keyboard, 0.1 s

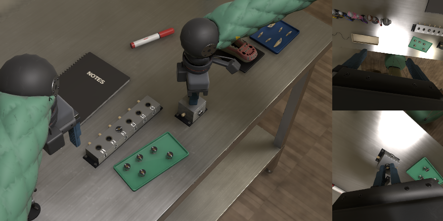R 105 1079 849, 0 100 0, 7 0 -100, 15. L -178 841 515, 0 100 0, 72 0 70, 110. Camera 1147, 3 80 60, 100 -4 0

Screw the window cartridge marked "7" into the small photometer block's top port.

R> e12 x15
